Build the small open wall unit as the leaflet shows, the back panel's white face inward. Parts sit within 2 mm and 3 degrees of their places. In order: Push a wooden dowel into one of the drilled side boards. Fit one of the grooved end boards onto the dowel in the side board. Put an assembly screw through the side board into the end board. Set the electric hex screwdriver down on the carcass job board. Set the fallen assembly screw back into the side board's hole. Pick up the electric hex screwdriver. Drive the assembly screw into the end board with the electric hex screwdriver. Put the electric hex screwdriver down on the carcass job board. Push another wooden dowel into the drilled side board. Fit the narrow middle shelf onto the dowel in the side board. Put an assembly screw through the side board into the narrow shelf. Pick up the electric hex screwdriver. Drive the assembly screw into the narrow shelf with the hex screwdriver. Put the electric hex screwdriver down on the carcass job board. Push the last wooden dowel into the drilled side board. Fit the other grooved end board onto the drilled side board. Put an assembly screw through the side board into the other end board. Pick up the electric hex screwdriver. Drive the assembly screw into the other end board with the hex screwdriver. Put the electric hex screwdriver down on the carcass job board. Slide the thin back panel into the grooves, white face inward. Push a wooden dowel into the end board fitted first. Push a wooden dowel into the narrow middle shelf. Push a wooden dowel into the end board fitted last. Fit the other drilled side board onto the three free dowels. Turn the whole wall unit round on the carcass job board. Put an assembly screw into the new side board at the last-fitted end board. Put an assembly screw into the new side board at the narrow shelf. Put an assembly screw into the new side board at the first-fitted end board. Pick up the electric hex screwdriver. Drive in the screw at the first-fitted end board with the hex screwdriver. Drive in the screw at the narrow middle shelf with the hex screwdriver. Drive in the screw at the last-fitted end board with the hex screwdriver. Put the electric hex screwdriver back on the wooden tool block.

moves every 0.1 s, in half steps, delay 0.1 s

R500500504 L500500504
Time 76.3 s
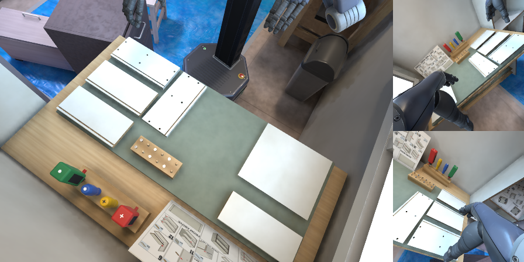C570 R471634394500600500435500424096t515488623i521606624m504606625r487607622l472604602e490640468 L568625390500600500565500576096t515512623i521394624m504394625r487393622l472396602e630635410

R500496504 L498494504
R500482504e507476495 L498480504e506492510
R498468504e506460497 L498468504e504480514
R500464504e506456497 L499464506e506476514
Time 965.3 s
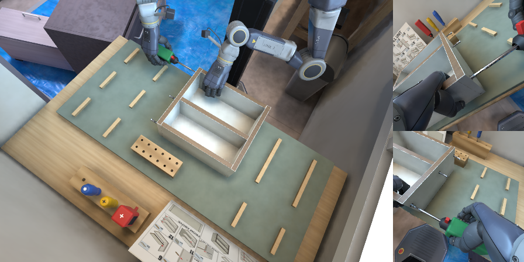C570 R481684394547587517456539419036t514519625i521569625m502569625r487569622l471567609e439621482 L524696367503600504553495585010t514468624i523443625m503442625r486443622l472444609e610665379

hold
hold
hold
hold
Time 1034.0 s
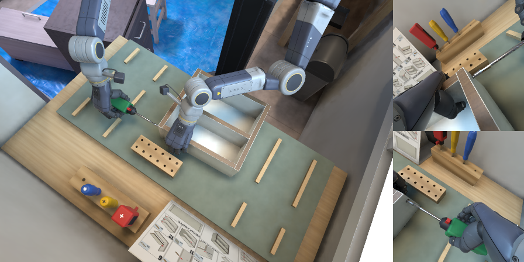C570 R445683338540589524458541419036t515519625i520570625m504570625r487569622l472567609e434612425 L492697310503600503550496587010t515471624i521446625m504445625r487445621l472447610e578652354

R507498495504500497500 Li498516493
hold
R509500496 Li499518492l501504498
R509500496502500496500 Lt503469488i501520491l502504498
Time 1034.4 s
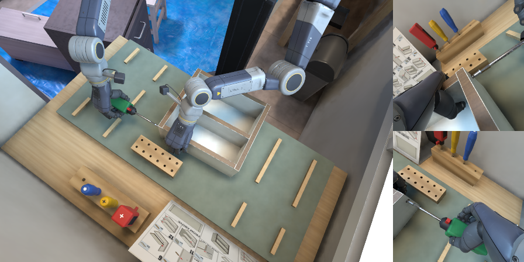C570 R446683338539589524458541419036t515519625i520570625m504570625r487569622l472567609e434611425 L492696310503600503550496587010t515470624i520445625m504445625r487445621l472447610e578652354

Li500518491
Li498516493
Li500519491
hold
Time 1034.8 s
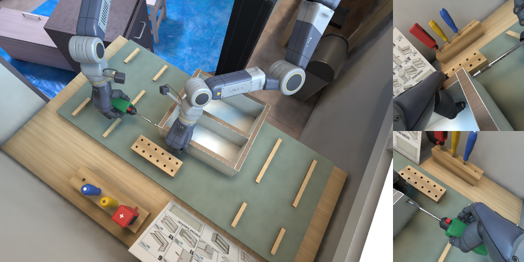C570 R446683338539589524458540419036t515519625i520570625m504570625r487569622l472567609e434611425 L492696310502600503550496587010t515470624i523446625m504445625r487445621l472447609e578652354

Li497515493
Li496513494
R509500496
Li498517492
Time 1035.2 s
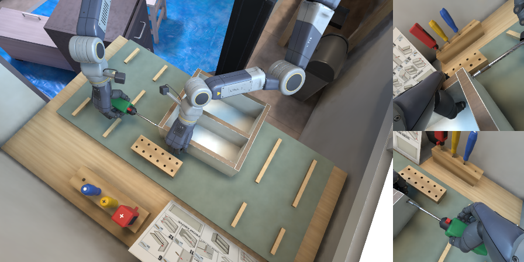C570 R446683338539589524458540419036t515519625i520569625m504570625r487569622l472567609e434611425 L492696310503600503550496587010t515470624i522445625m504445625r487445621l472447609e578652354

hold
hold
Li499518492m501509495l503504499
R509500496
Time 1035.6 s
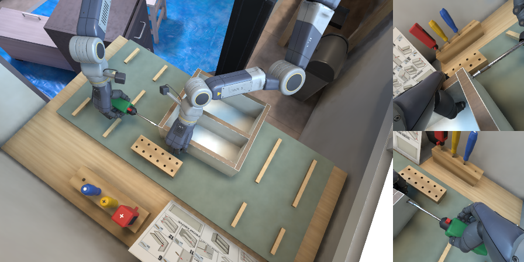C570 R446683337539589524458540419036t515519625i520569625m504570625r487569622l472566609e434611425 L492696310502600503550496587010t514470624i520445625m504445625r487445621l471447609e578652354

hold
Lt504469488i500519491m500510495
hold
hold
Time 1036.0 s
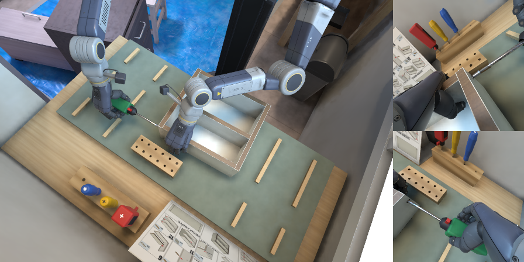C570 R446683337539589524458540419036t515519625i520569625m504570625r487569622l472566609e434611425 L492696310502600503550496587010t514470624i519445625m504445625r487445621l471447610e578652354

Li501520490m501509495
R509498496
R509498496504500497500
Li498516493m501508496r500502499
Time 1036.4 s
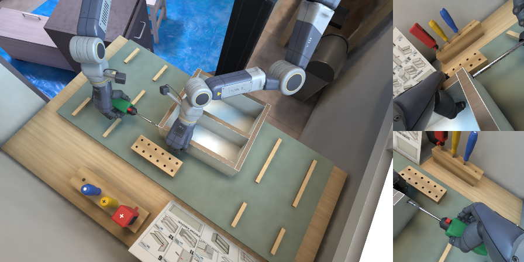C570 R446683337539589524458540419036t515519625i520569625m504570625r487569622l472566609e434611424 L492696310503600503550496587010t515471624i522446625m503445625r487445621l472447610e578652354

hold
Rm500485495l502497500
Li500519491m501509496
hold
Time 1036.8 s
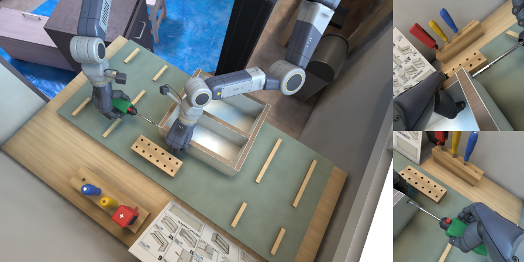C570 R446683337538589524458540419036t515519625i520569625m503570625r487569622l473567609e434611424 L492696310502600503550496587010t514470624i519445625m503445625r487445621l471447610e578652354

hold
Li501520490
hold
hold
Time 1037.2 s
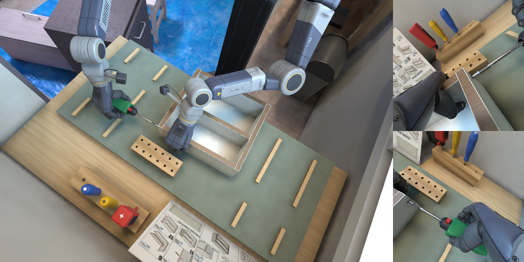C570 R446683337538589524458540419036t515519625i520569625m503569625r487569622l473566609e434611424 L492696310502600503550496587010t515470624i521446625m504445625r487445621l472447610e578652354

Li499517492
hold
Lt504469487i496512494r500501500
Lt504468487i492507498
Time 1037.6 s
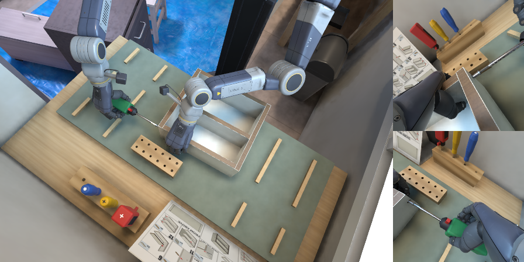C570 R446683337538589524458540419036t515519625i520569625m503569625r487569622l473566609e434611424 L492696310503600503549496587010t516471624i529446625m504446625r487445621l473447610e578652354

Li493510496l503504498
Li496515493m501509495r500503499
R508502497 Lt505470488i496517492
hold
